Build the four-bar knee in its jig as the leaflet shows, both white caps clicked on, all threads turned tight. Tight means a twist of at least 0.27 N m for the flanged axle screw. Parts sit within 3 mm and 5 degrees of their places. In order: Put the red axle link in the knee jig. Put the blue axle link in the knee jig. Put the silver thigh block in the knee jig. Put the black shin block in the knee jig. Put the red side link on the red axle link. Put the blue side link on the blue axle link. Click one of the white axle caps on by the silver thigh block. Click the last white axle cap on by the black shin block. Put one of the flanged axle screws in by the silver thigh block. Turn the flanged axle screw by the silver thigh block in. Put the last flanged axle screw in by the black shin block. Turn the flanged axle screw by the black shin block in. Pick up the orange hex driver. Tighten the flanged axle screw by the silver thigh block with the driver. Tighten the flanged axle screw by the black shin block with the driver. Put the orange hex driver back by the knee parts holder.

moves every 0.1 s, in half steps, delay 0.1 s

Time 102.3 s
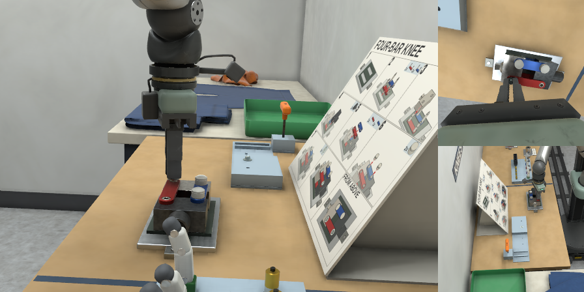C515 R484551419500600500512500401008e442446354

R500500500500616500500
R500500500500616500500
R500500500500616500500e480484535
R501500498500614500500
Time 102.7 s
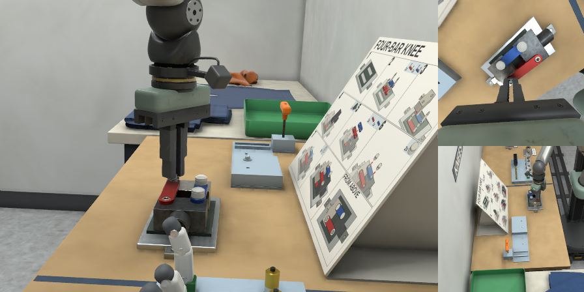C515 R484551419500600500438500422008e435440364

R501500498500616500500
R500500500500616500500
R500500500500616500500
R500500500500616500500e489494524
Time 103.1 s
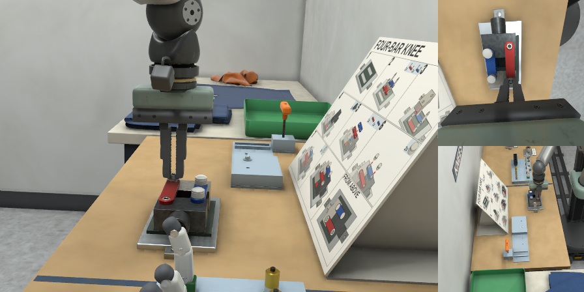C515 R484551419500600500400500510008e431437372

R500500500500616500500
R500500500502616501500
R500500500500614500500
R500502500500614500500
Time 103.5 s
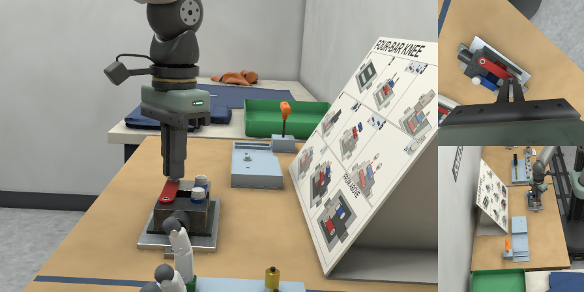C515 R484551419500600500437500577008e428435377

R500502500500616500500e492498516
R500502500500618500500
R500502500500616500500
R500500500501616498500
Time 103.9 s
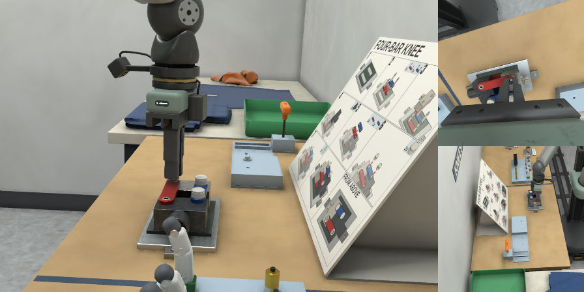C515 R484551419500600500520500598008e425435382

R500500500501616498500
R500500500500616500500e495498513
R500502500500616500500
R500502500500616500500
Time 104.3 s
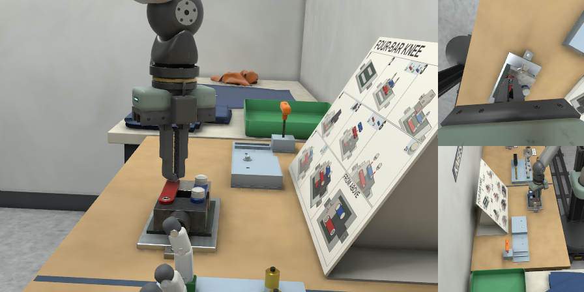C515 R484551419500600500589500546008e423434386

R500502500500616500500
R500502500501616498500
R500502500501608498500e493500512
R502502501500568500500
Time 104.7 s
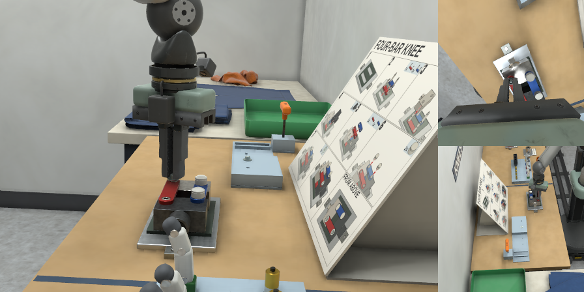C515 R484551419500600500587500450008e421434391

R502500501500528500510
hold
R500502500
hold
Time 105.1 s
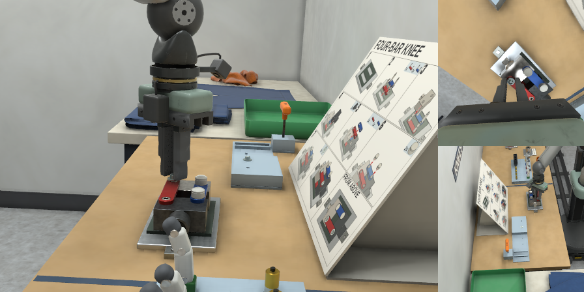C515 R485551419500600500573500432018e421434391

R500500500500492500500
R500500500500450500500
R500500500500406500500
R500500500500388500500
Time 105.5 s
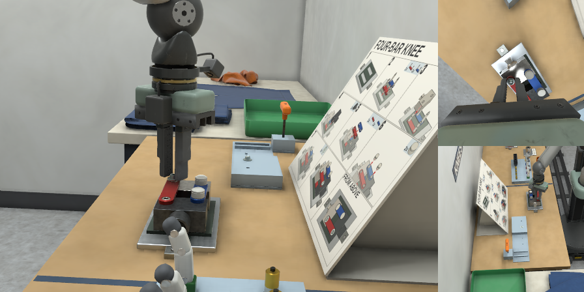C515 R484551419500600500589500454018e421434391

R500500500500384500500e508502479
R500500500500384500500
R500500500500384500500
R499500502500384500500
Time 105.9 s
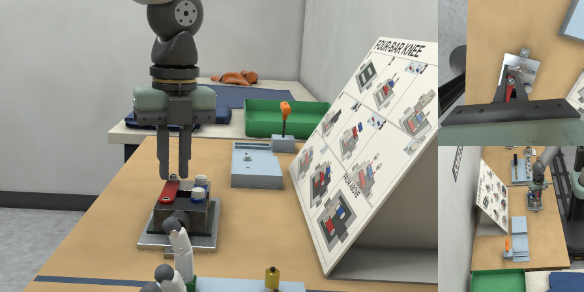C515 R484551419500600500596500529018e423434387

R500500500500384500500e510500478
R500500500500384500500
R501500498498384499500
R500500500498384499500
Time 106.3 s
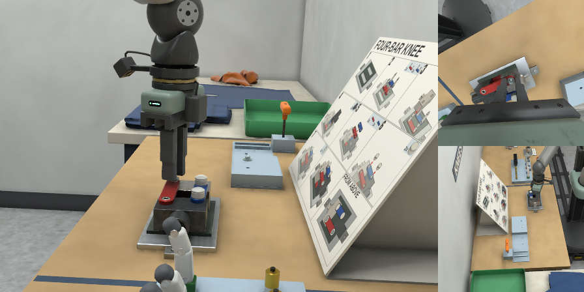C515 R484551419500600500526500596018e425435383

R500500500500384500500e513504475
R500500500500384500500
R500500500500384500500
R499500502500384500500
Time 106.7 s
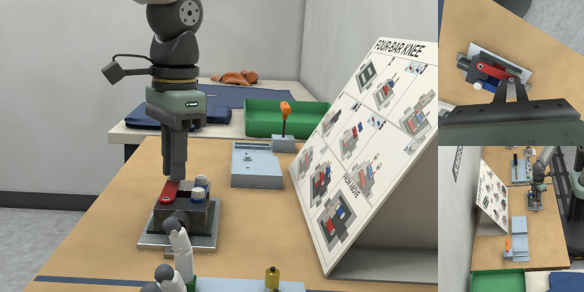C515 R484551419501600500441500581018e427435378

R500500500500384500500e515508471
R500500500498384499500
R501500498498386499500
R500500500500386500500e519512466
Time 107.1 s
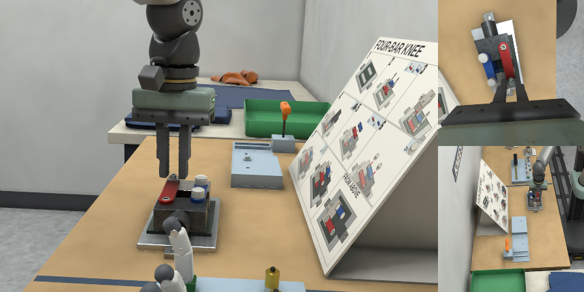C515 R484551419501600500400501505018e430437373

R500500500500384500500
R500500500500384500500
R499500502500384500500e525518462
R501500498500384500500
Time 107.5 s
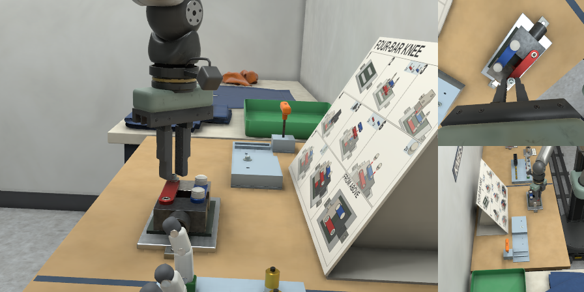C515 R484551419500600500433500426018e434439366

R501500498500384500500
R500502500498384499500e529530455
R500502500500384500500
R500500500500384500500
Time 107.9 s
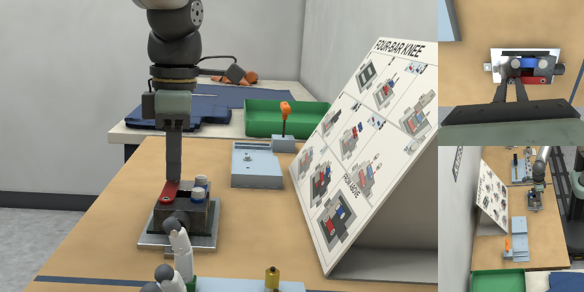C515 R484551419500600500517500401018e440445356

R500500500500392500500
R500500500500430500500
R500500500500474500482
R499500502500494500500
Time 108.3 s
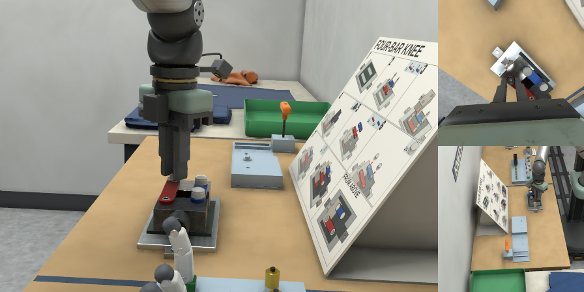C515 R485551419500600500572500430018e446452348

hold
hold
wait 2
R500502500500550500500
R500502500500600500500
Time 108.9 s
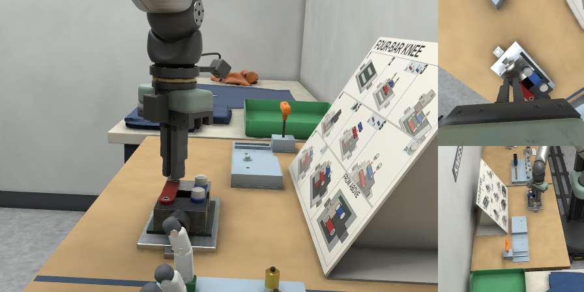C515 R484551419500600500570500428008e446452348

R500502500500614500500e472466541
R500502500500616500500
R500502500500616500500
R500502500500616500500
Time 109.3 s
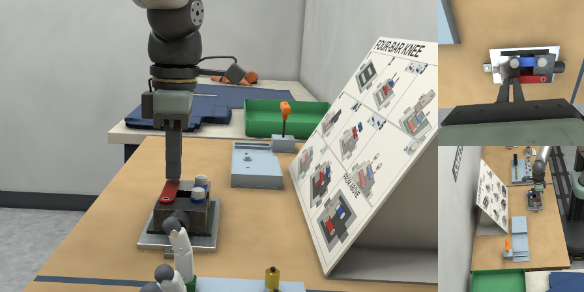C515 R484551419500600500489500401008e440444357

R500502500500616500500e477480538
R500502500500616500500
R500502500500616500500
R500502500500614500500
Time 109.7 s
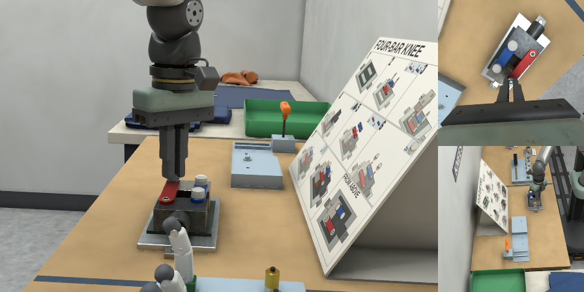C515 R484551419500600500416500446008e434439366

R500502500500614500500e485490529
R500502500500616500500
R500502500500616500500
R500502500500616500500
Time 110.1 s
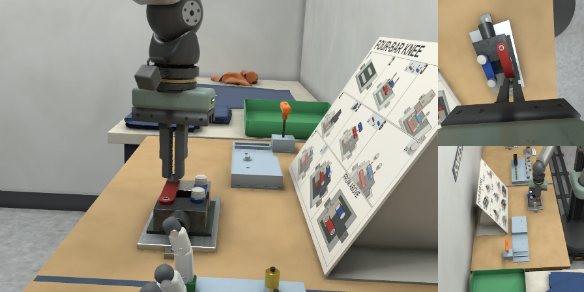C515 R484551419500600500405500532008e430437373

R500502500500616500500
R500502500500616500500e491496518
R500502500500616500500
R502502501500616500500
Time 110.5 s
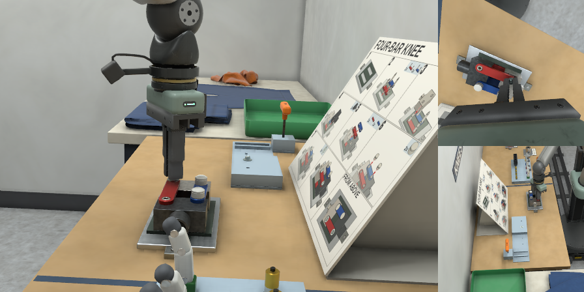C515 R484551419500600500465500594008e427435379

R500502500500616500500
R500502500501614498500
R500502500501616498500e493498514
R502502501500616500500
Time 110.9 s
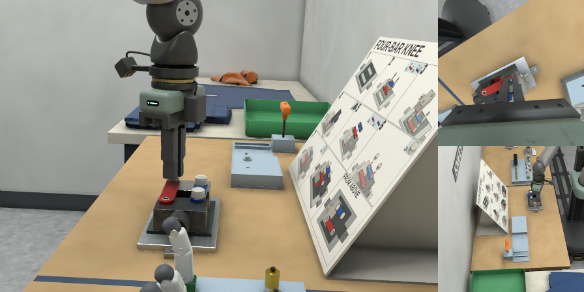C515 R484551419501600500551500586008e424434384

R502502501502616501500
R500502500500616500500
R500502500500616500500
R500502500500616500500e493500512
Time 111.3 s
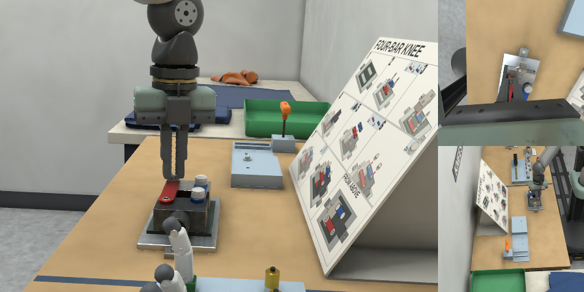C515 R484551419500600500599500514008e423434388

R500502500500616500500
R500502500500608500500
R500502500500570500500
R500502500500528500510
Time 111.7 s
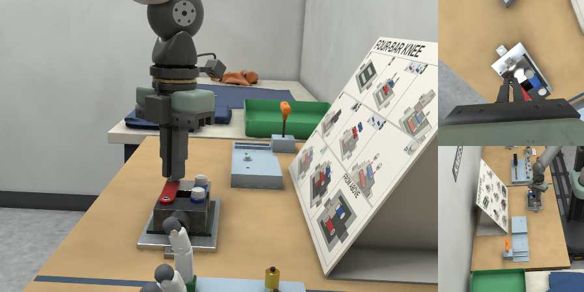C515 R484551419500600500578500437008e421434391

hold
hold
hold
R500500500500492500500
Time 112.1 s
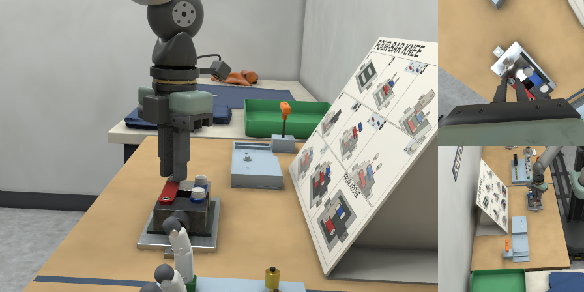C515 R484552419500600500574500432018e421434392

R500500500500450500500
R500500500500406500500
R500500500500388500500e508500477
R500500500500384500500
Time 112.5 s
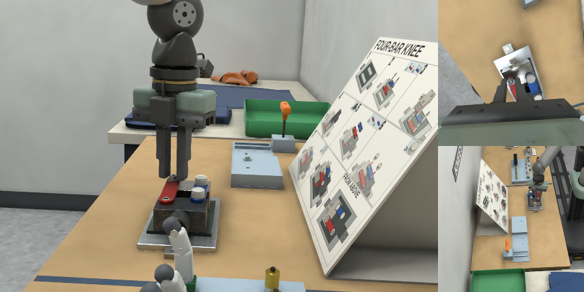C515 R484552419500600500597500474018e422434391

R501498498500384500500
R499500502500384500500
R502500501500384500500
R500500500500384500500e513500477
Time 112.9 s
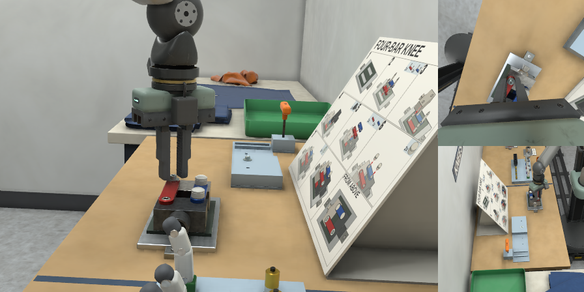C515 R484552419500600500580500559018e423434387

R500500500500384500500
R500500500500384500500
R499500502500384500500
R500500500500384500500
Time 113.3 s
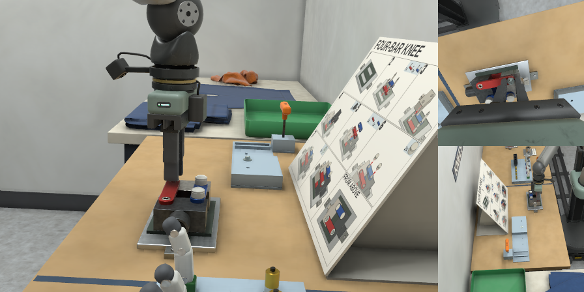C515 R484551419500600500504500600018e426435382

R500500500500384500500e513506475
R500500500500384500500
R501500498500386500500
R500500500498386499500e514508473
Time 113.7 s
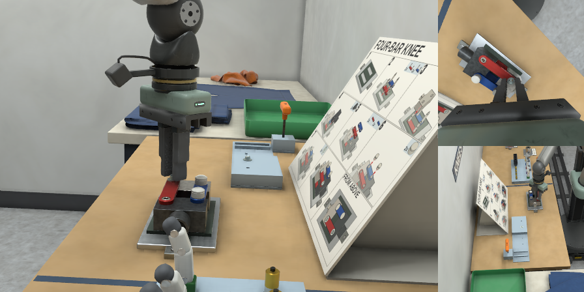C515 R484551419500600500433500574018e428436377

R500500500498384499500
R500500500500384500500
R500502500500384500500
R500500500500384500500e521512465
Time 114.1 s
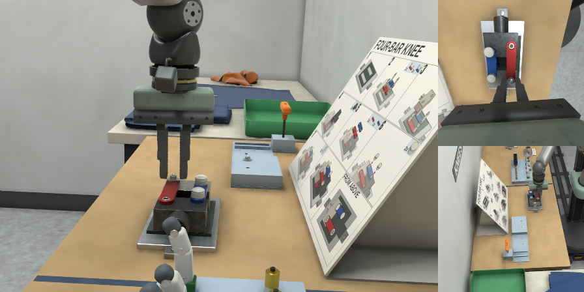C515 R484551419500600500400500494018e431437371

R500500500500384500500
R501500498500384500500
R498500499500384500500e523522460
R500500500500386500500
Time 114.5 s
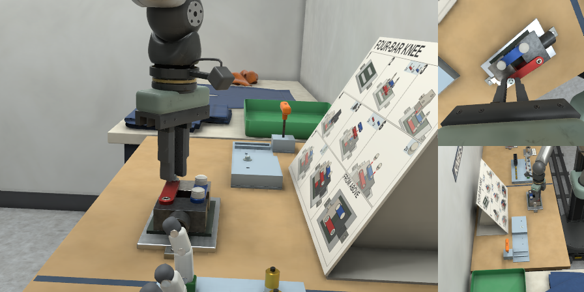C515 R484551419500600500452500412018e436440364

R500500500500386500500
R499500502500384500500e532534454
R500502500500384500500
R503502499500392500500
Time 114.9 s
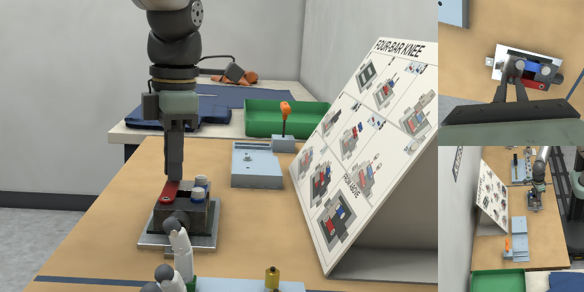C515 R484551419500600500527500404018e442447354

R500500500500430500500
R500500500500472500482
hold
R500500500
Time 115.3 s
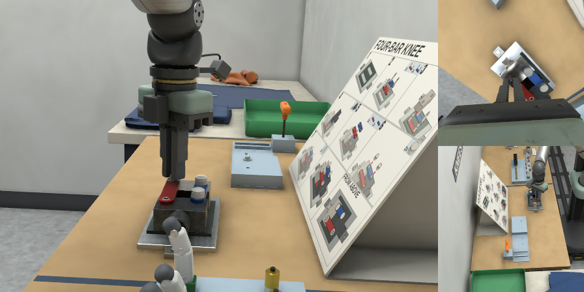C515 R484551419500600500574500432008e446452348

hold
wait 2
R500500500500546500500
R500500500500594500500
R500502500500610500500
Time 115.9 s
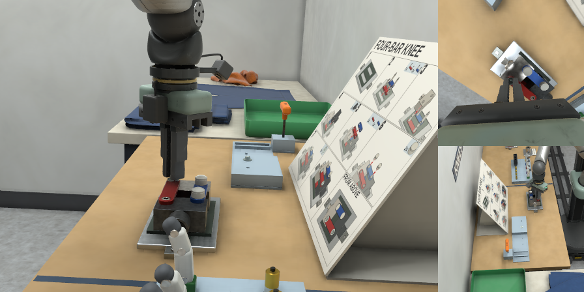C515 R484551419500600500563500422008e445450350

R500502500500610500500e475470540
R500502500500608500500
R500502500500608500500
R500502500500610500500
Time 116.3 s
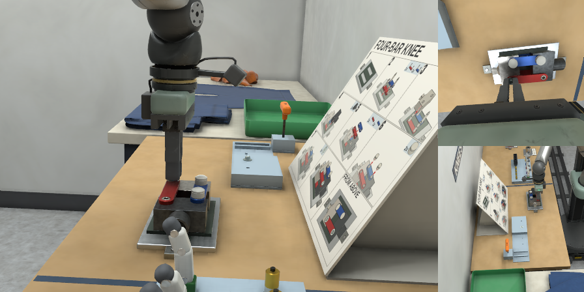C515 R484551419500600500484500401008e439443359

R500502500500610500500e479484535
R500502500500610500500
R500502500500608500500
R500502500500610500500
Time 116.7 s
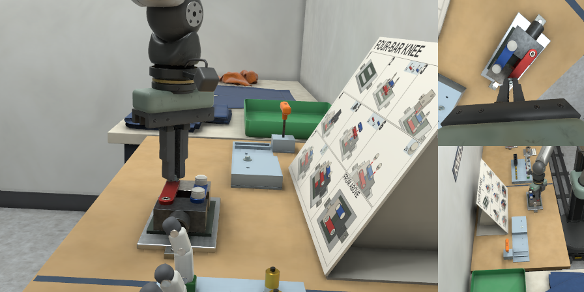C515 R484551419500600500421500438008e433439367

R500502500500610500500e488490527
R500502500500608500500
R500502500500610500500
R500502500500610500500
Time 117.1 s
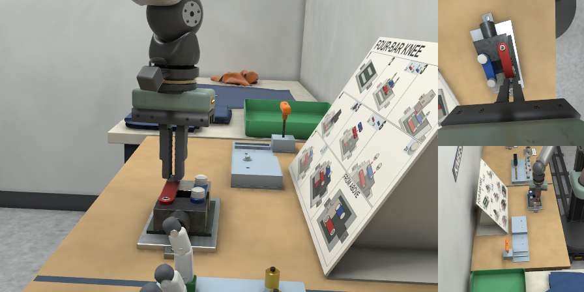C515 R484551419500600500404500528008e430436374

R502502501500610500500
R502502501500608500500e492498516
R502502501500608500500
R502502501501610498500
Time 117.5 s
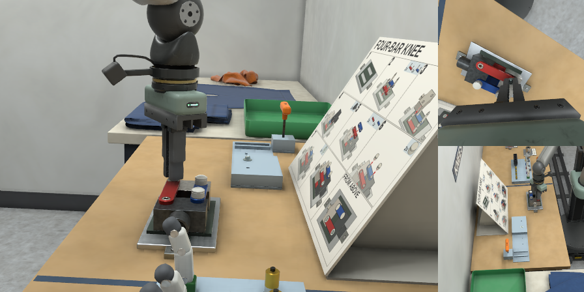C515 R484552419500600500457500590008e427435379

R500502500501610498500
R500502500501610498500
R502502501500610500500e495498513
R502502501500610500500
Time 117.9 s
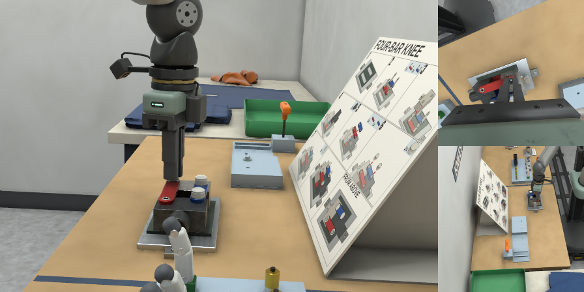C515 R484552419500600500539500592008e424434384

R502502501502610501500
R500502500501610498500
R500502500500608500500
R500502500500608500500e495500513
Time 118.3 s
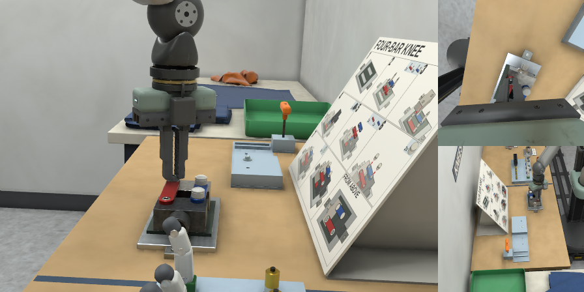C515 R484552419500600500595500531008e423434388

R500502500500602500500
R500502500500566500500
R500502500500528500500
hold
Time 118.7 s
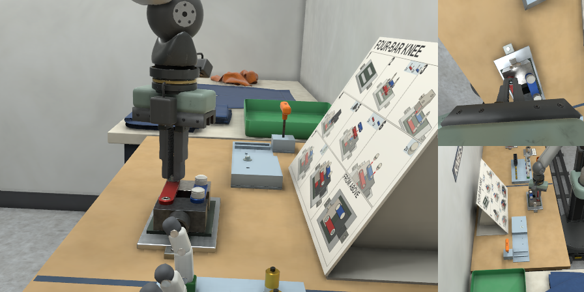C515 R484552419500600500594500466008e422434390

hold
R500502500500500500510
hold
hold
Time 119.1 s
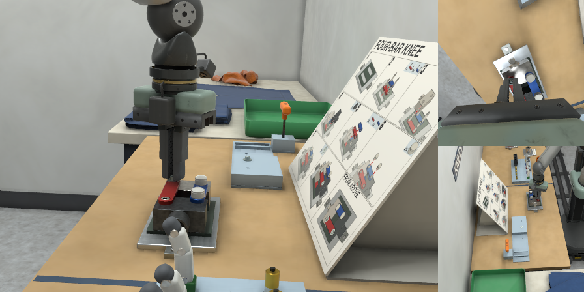C515 R484552419500600500592500460018e422434391

hold
R500498500
R500492500
R501482503500496500500
R505472508500482500500
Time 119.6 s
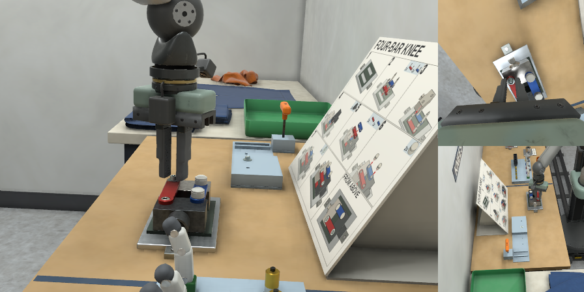C515 R484552419500600500592500460018e421434390

R510466519500460500500
R517478530500432500500
R524494539500412500500
R526504544500402500500e539518504
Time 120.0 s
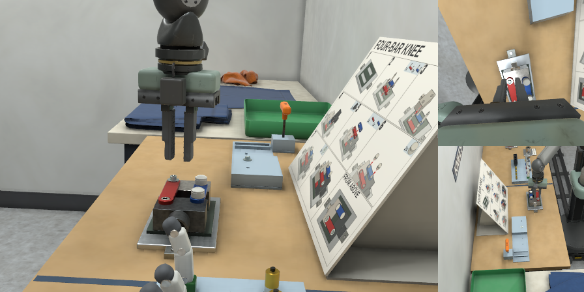C515 R487545423500600500599500490018e421434390

R526506546500400500503e542520501
R526506544500402500500
R526506546500400500500
R526506544500400500500
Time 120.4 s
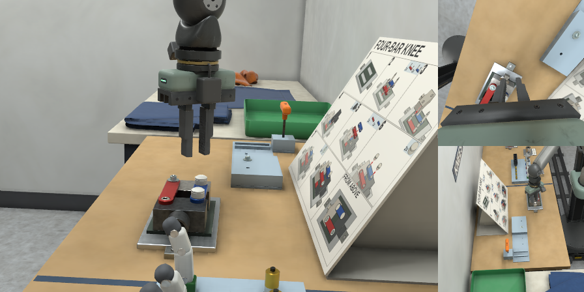C515 R492546433500600500579500561021e430438391

R526508544500400500500
R526508546500400500500e545528500
R526506544500402500500e546530496
R527506542502402501500
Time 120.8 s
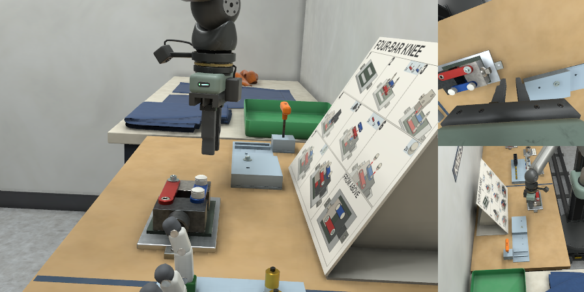C515 R498547442500600500523500597021e439444392

R526506546502400501500
R526508544501400498500
R526508544501400498500
R526506546500400500500e545544506
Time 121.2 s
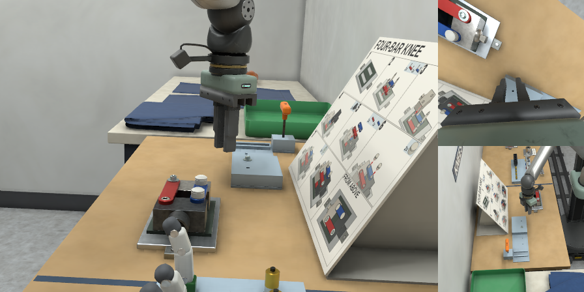C515 R504549452500600500449500586021e449451393

R526506546500402500500e544548508
R526506544500402500500e538548512
R525506541500406500500e533546514
R521506535501420498500e527540514
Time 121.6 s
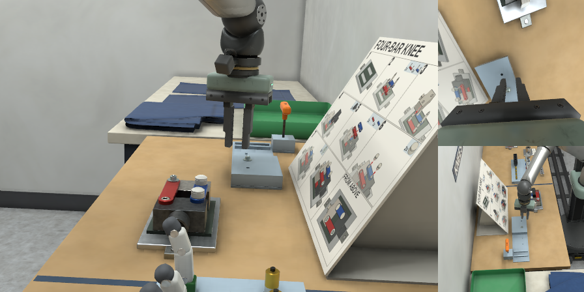C515 R510550463500600500402500517021e458462396

R516504527501438498500
R510502519500456500500
R508502514500472500500
R505502508500482500500
